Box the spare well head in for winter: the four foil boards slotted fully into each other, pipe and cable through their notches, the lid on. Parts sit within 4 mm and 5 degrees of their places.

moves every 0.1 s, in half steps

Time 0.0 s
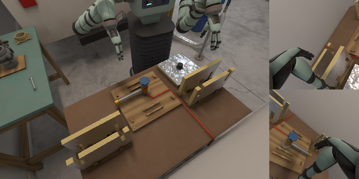C555 R471614391500600500525500403081t513490603i518589604m503590605e411609445 L578606390500600500475500597081t513510603i518411604m503410605e567621454

R500496503 L502496504
Le514502498
Le529504496
L502498501e537506496
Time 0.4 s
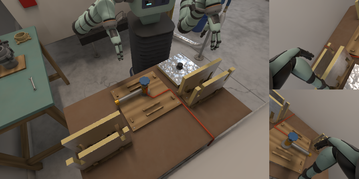C555 R471614391500600500525500403081t513490603i518589604m503590605e411609445 L578606390500600500475500597081t513510603i518411604m503410605e569622454

Le537504496
hold
hold
hold
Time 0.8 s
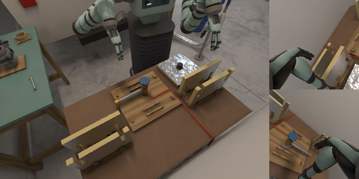C555 R471614391500600500525500403081t513490603i518589604m503590605e411609445 L578606390500600500475500597081t513510603i518411604m503410605e573622453

B501497500
B502491501
B505484502
B507476503
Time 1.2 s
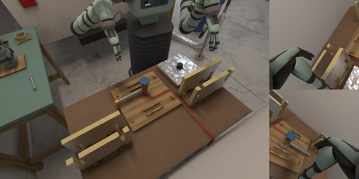C555 R468614388500600500525500403081t513490603i518589604m503590605e408609443 L574606388500600500475500597081t513510603i518411604m503410605e570622452

B509468504
B511461505
B513455506
B515450507
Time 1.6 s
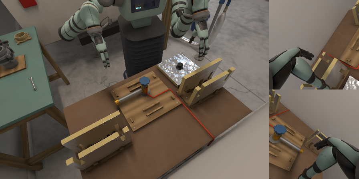C555 R453614377500600500527500404081t513490603i518589604m503590605e394609432 L560606379500600500473500596081t513510603i518411604m503410605e556622444

B516445507
B517440508
R499498502 B519437508
B519435508
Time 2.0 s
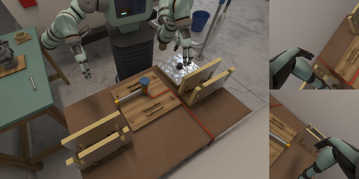C555 R433614361500600500529500404081t513490603i518589604m503590605e373609415 L539606365500600500471500596081t513510603i518411604m503410605e535622430

B519433508
R502496504 B520433509
B520434509
B519436508
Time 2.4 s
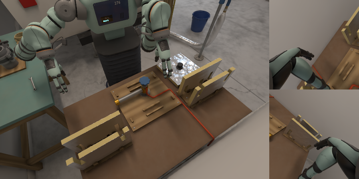C555 R410614343500600500532500405081t513490603i518589604m503590605e349609395 L516606350500600500468500595081t513510603i518411604m503410605e511622415

B518438508
B517441508
B516445507
B514451506
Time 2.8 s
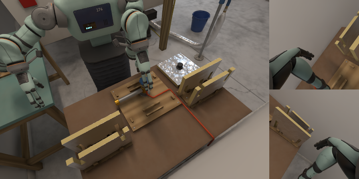C555 R391614327500600500534500406081t513490603i518589604m503590605e329609377 L497606336500600500466500594081t513510603i518411604m503410605e490622401

B512457505
B511463505
B509470504
B507477503
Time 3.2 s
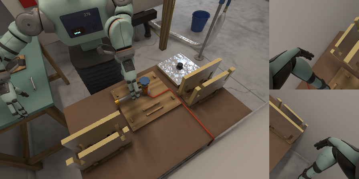C555 R380614317500600500535500406081t513490603i518589604m503590605e316609365 L486606328500600500465500594081t513510603i518411604m503410605e476622391

B504485502
B502493501
L504496508
hold
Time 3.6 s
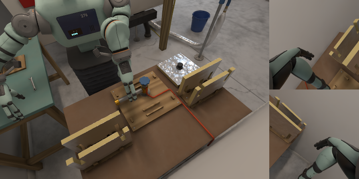C555 R379614315500600500535500406081t513490603i518589604m503590605e312609362 L485606326500600500465500594081t513510603i518411604m503410605e473622389

hold
hold
hold
hold
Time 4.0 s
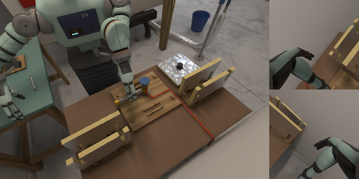C555 R379614315500600500535500406081t513490603i518589604m503590605e313609363 L484606326500600500465500594081t513510603i518411604m503410605e473622389

hold
hold
hold
hold
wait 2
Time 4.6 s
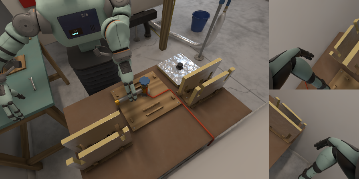C555 R379614315500600500535500406081t513490603i518589604m503590605e313609363 L484606326500600500465500594081t513510603i518411604m503410605e473622389

hold
R523502494t500503501i500497501m500497500 L522502511t500497501i500503501m500503500e522506503
R549508483500498500500t500509501i500491501m500491500 L548508519500498500500t500492501i500509501m500509500e545514509
R576512472500494500500t500512501i500489501m500488500 L575514526500496500500t500488501i500511501m500512500e567518516
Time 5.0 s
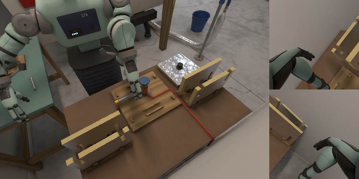C555 R386616312500600501536500407076t513495605i518583606m503584605e317610359 L491608329500600500464500593076t513505605i518417606m504416605e477624390

R593516465500494500500t500512500i500488500m500488500 L591518530t500488500i500512500m500512500e574520523
R600516462498494499500t500511500i500490500m500488500 L599518533500496500500t500489500i500511500m500512500e571518528
R600516465498494499500t500511500i500489500m500488500 L598518535t500489500i500511500m500512500e584516534
R599518464497494500500t500507500i500493500 L595518535500496500500t500493500i500507500m500508500e608512549
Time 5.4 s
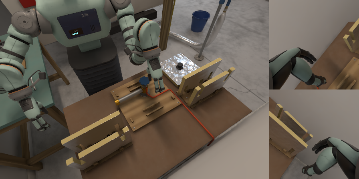C555 R407620303500600501540501409048t513509605i518569606m503569605e336614349 L513613335501600500461500592048t513492605i518431606m504431605e494628396

R600518462497494500500t500512499i500494499m500498499 L598520535t500488499i500506499m500503499e609506557
R601518464498494499500t500501500i500498500m500498500 L600520536499496502500t500499500i500502500m500502500e586504555
R599520464498494499500t500503500i500497500m500496500 L598518535499496502500t500497500i500503500m500504500
R597520463497494498500t501513498i500490499m500493499 L596518533500496500500t501488498i500509499m500506499
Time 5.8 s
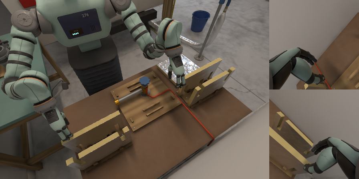C555 R429625295499600501545502410039t513514604i518565605m503565605e357615343 L535618342500600500459500591039t513486604i518435605m504435605e513629408

R597518463497496498500t500501500i500498500m500499500 L596518533500496500500t500499500i500502500m500501500
R597518463497496498500t500508499i500494499m500497500 L595518535500496500500t500491499i500507499m500503500
R591516464497494498500t499494501i500504501m500501501 L595520535498496499500t499505501i500497501m500499501
R573512473 L595520532498496499500
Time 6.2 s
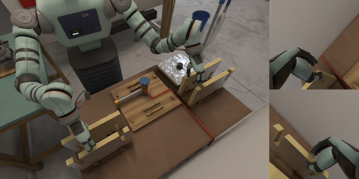C555 R450630286499600501548501412030t513519604i518561605m503563605e376610342 L557623349499600500456500590030t513481604i518440605m504437605e523629418

R550508481498498499500 L595518532498494499500
R523504492498498499500i500501500 L592516533i500498500
L592518533501496498500
L590518532501496498500
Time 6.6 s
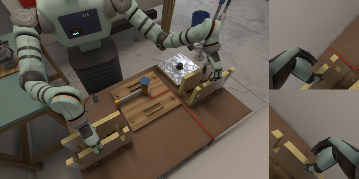C555 R455631284499600500549501413036t512515605i518563606m503563605e383608342 L578628356499600500453499588036t512485605i518437606m504436605e531625424

R496496499 L586516531500496497500
L569512524500496497500
L546508518
L520502509498498499500
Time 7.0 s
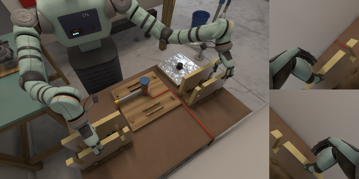C555 R455631284500600500549500413036t512515605i518563606m503563605e383608342 L592631361500600500451500587036t512485605i518436606m504436605e536620428

hold
hold
hold
L497496500
hold
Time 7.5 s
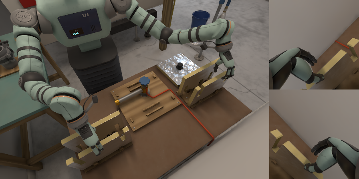C555 R455631284500600500549500413036t512515605i518563606m503563605e383608342 L592631361500600500451500587036t512485605i518436606m504436605e536620428

R498496503
R497494505
hold
R496496502
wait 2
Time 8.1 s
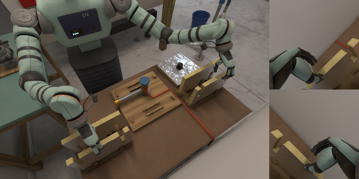C555 R455630284500600500549500413036t512515605i518563606m503563605e382608342 L592631361500600500451500587036t512485605i518436606m504436605e536620428

Le507494505
Le524480532
Le536466550
L498494503e538454551
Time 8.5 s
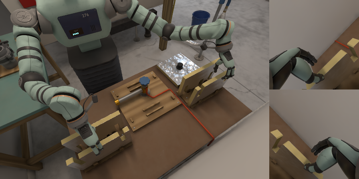C555 R455630284500600500549500413036t512515605i518563606m503563605e382608342 L592631361500600500451500587036t512485605i518436606m504436605e540616434

Le535448547
Le532444542
Le527440534
Le523434526
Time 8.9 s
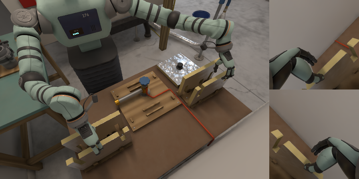C555 R455630284500600500549500413036t512515605i518563606m503563605e382608342 L592631361500600500451500587036t512485605i518436606m504436605e547604444

Le516440519
L498494503
hold
Le501496496
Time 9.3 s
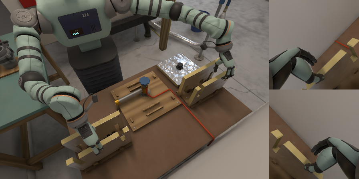C555 R455630284500600500549500413036t512515605i518563606m503563605e382608342 L592631361500600500451500587036t512485605i518436606m504436605e549596447

hold
hold
R494514501t501502500i500499500m500499500
R493532500t501506499i500496499m500498499
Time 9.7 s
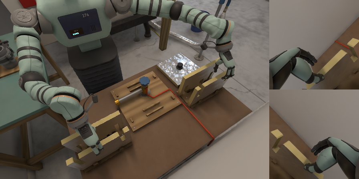C555 R455632284500600500549500413036t512515605i518563606m503563605e382609342 L592631361500600500451500587036t512485605i518436606m504436605e550595448

R494544501500500497500t501503500i500497500m500497500
R496548502t500503500i500498500m500499500
R496552502t500506499i500496500m500498500
R496550502t500501500i500499500m500499500
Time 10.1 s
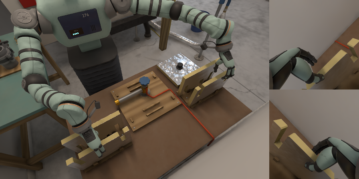C555 R454643284501600500549500413028t513520604i518560605m504561605e381614344 L592631361500600500451500587036t512485605i518436606m504436605e550595448

R496542502t500499500
R496530502m500499500
R496516502
R499502502
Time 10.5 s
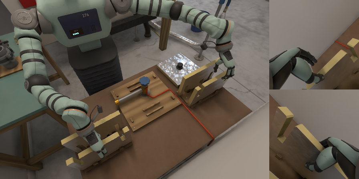C555 R454651284501600500549500413028t513519604i518559605m504560605e381617346 L592631361500600500451500587036t512485605i518436606m504436605e550595448

hold
hold
Rt500504500i500498500m500498500
hold
hold
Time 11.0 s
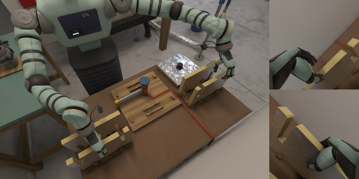C555 R454651284501600500549500413023t513522604i518558605m504558605e381616346 L592631361500600500451500587036t512485605i518436606m504436605e550595448

Rt501504500i500498500m500498500
hold
Ri500498500m500498500
Rt500501500i500498500m500498500
hold
Rt500502500m500498500
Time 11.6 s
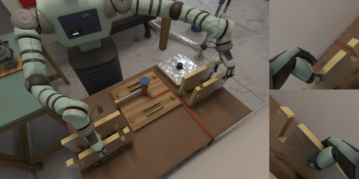C555 R454651284501600500549500413018t513525605i518555605m504555605e381616346 L592631361500600500451500587036t512485605i518436606m504436605e550595448

Rt500503500i501498500
Rm499498500
Rt500504499
R496494502t499503499m499498500
R496474502t499502499i499498500
R499450502m501498500
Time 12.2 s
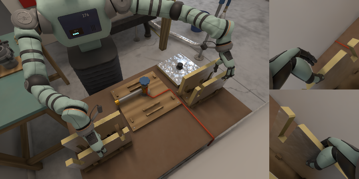C555 R454649284501600500549500413017t513525605i518555606m502555606e381616345 L592631361500600500451500587036t512485605i518436606m504436605e550595448

R500426503
R501410506i499498500m501498500
R505398506
R507392507500500503500
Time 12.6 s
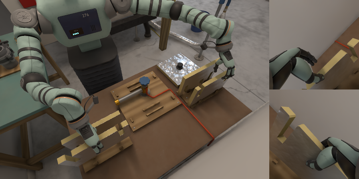C555 R455630285501600500549499413017t513524605i517554606m503554606e383609342 L592631361500600500451500587036t512485605i518436606m504436605e550595448

R509388509
R511390512e526434487
R515400528
R520414548
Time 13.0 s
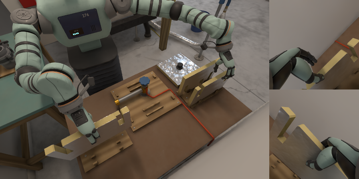C555 R458607288500600500549500413017t513524605i517554606m503554606e388596340 L592631361500600500451500587036t512485605i518436606m504436605e550595448

R526448574
R529480594
R532500603
R532506603
